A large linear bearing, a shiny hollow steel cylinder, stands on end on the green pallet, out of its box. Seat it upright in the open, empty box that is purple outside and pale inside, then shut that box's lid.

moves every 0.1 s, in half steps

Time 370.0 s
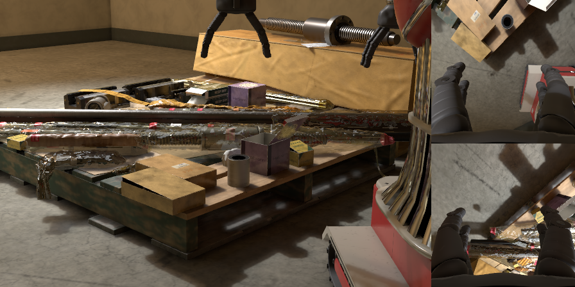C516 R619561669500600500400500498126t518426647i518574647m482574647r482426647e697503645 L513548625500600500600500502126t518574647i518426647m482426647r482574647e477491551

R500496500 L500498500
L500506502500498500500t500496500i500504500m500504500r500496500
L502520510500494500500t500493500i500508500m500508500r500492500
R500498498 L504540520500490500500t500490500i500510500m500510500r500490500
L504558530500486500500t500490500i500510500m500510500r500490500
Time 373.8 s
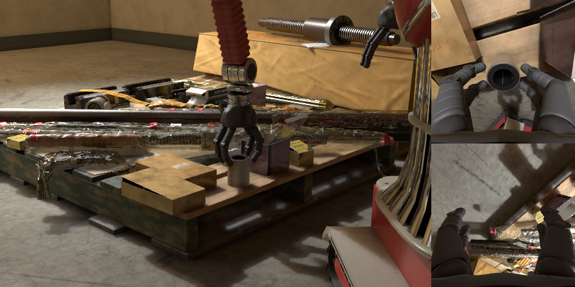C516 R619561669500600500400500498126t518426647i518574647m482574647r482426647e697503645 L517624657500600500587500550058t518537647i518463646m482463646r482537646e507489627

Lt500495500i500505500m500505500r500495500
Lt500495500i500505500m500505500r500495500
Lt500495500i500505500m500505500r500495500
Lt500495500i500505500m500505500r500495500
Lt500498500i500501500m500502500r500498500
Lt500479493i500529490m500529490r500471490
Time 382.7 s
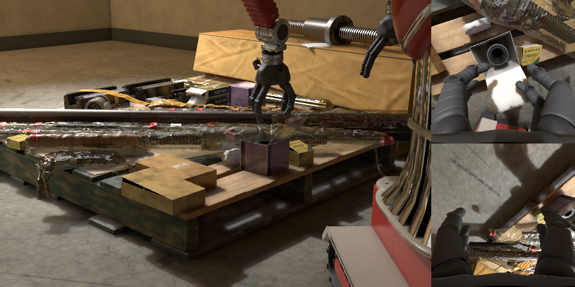C516 R619568669500600500400500498126t518426647i518574647m482574647r482426647e693526640 L543597685504599514588490547063t519547647i518468646m482448647r482533647e510478633

L554428453498500502500t500489500m500511500e480460481
L570458440497498507500t500489500m500511500e497486496
L581484432496496511500t500495500m500511500e515504513
L583496431496496511500t500495500m500511500e520520519
L574504439498496509500t500494499i500509499m500508499r500491498e529526523
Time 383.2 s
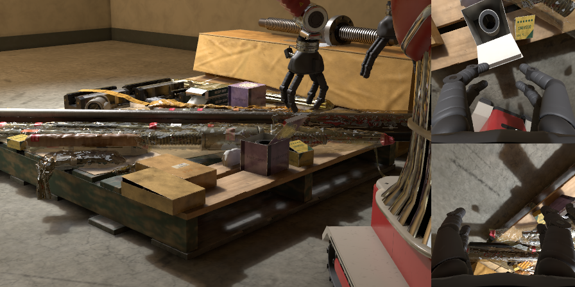C516 R619568669500600500400500498126t518426647i518574647m482574647r482426647e693526640 L562589669496599512587497549050t519534647i518468646m482464647r482532647e510475633

L563520447497496507500t500478494i500530490m500527492r500469489e533532526
L546542461t500499500i500498500m500501500r500502500e524552518
L515562485i500489502m500497501r500510502e514564508
L487558508t500511503m500489503r500517504e506550501
L460532534500500500500e493520493
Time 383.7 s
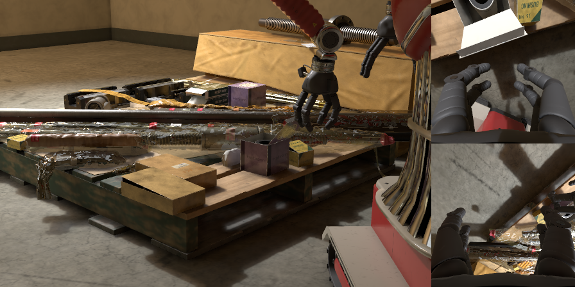C516 R619568669500600500400500498126t518426647i518574647m482574647r482426647e693526640 L567602665494599511587500550046t519532647i518469646m482469646r482530646e515487637

L438504550e481498487
L428490560e477490484
L430488560
L430494558
L435504553
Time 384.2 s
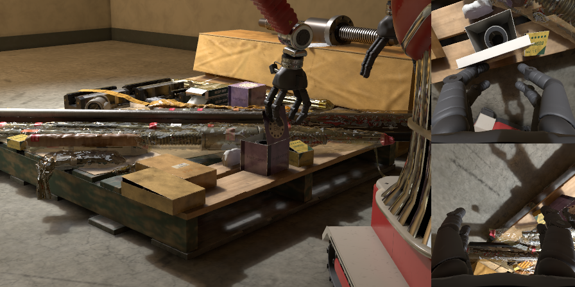C516 R619568669500600500400500498126t518426647i518574647m482574647r482426647e693526640 L548602681494599510586500550048t519532647i518468646m482468646r482532646e510485633

L440516550
L449522544
L456526537
L465526529
L473524521
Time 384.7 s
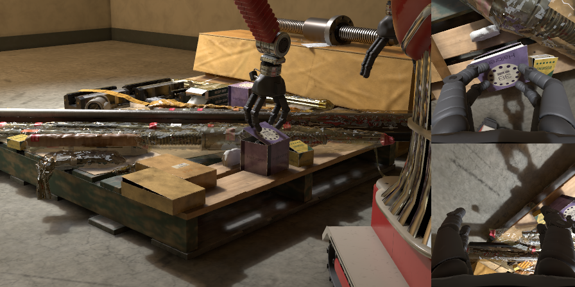C516 R619568669500600500400500498126t518426647i518574647m482574647r482426647e693526640 L536609691494599510586500550048t519532647i518468646m482468646r482532646e512491634

L483522516
L488520510
L493518505
L498516500
L500510500
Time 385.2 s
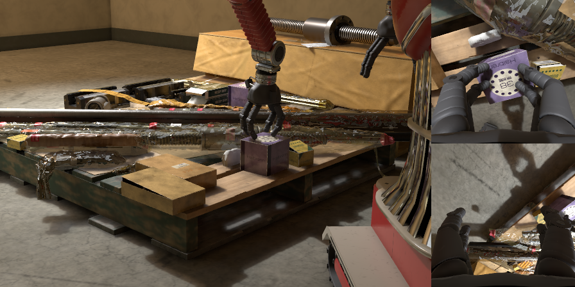C516 R619568669500600500400500498126t518426647i518574647m482574647r482426647e693526640 L534615693494599511586500550048t519532647i518468646m482467646r482532646e514497634

L500502500
hold
Lr500501501
hold
L500494500t500503500i500496500m500497501r500505501
L500480498t500507500i500492501m500492501r500510501
L504460497t500510500i500490500m500490500r500514500
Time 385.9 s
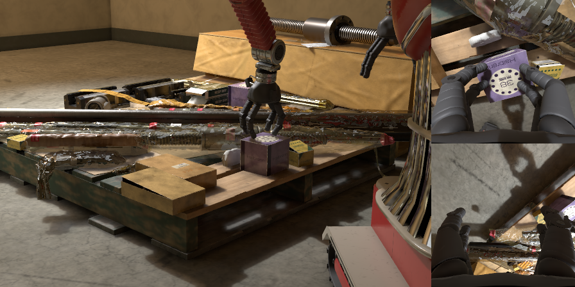C516 R619568669500600500400500498126t518426647i518574647m482574647r482426647e693526640 L534613693494599511587500550058t519537647i518463647m482463647r482538647e514496634

L507440495t500511500i500489500m500489500r500511500
L514430487t500511500i500489500m500489500r500510500
L524424477t500511500i500488500m500489500r500510500
L533424471t500511500i500488500m500489500r500511500
L531434472t500511500i500488500m500489500r500511500e484460489
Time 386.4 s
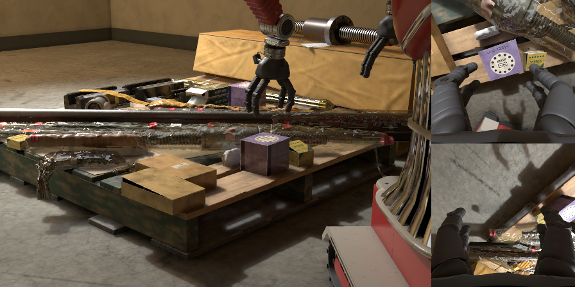C516 R619568669500600500400500498126t518426647i518574647m482574647r482426647e693526640 L540595688494599511587500550094t519555647i518446647m482446647r482555647e509482632

L526448477t500511500i500489500m500489500r500511500
L519462482t500511499i500489499m500489499r500511499
L512476490t500510499i500489499m500488499r500511499
Lt500510500i500489500m500489500r500511500
Lm500493500r500507500
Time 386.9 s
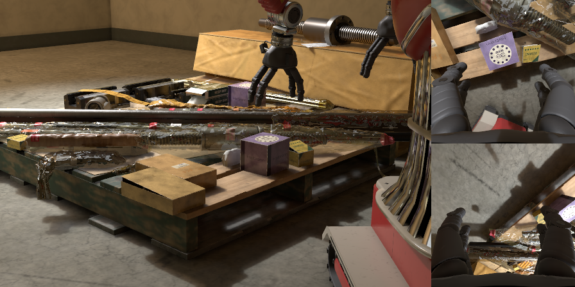C516 R619568669500600500400500498126t518426647i518574647m482574647r482426647e693526640 L543588685494599511586500550126t519573646i518427646m482427647r482573647e506476630

Lm500497500
hold
hold
hold
hold
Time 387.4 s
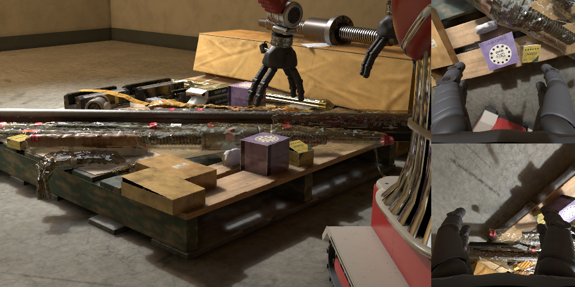C516 R619568669500600500400500498126t518426647i518574647m482574647r482426647e693526640 L543588685494599511586500550126t519574647i518426647m482426647r482574647e506476630

hold
hold
hold
hold
hold
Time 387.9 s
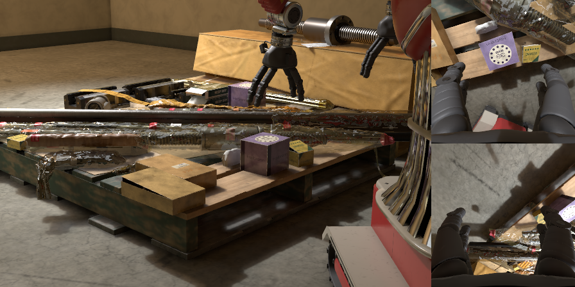C516 R619568669500600500400500498126t518426647i518574647m482574647r482426647e693526640 L543588685494599511586500550126t519574647i518426647m482426647r482574647e506476630

done
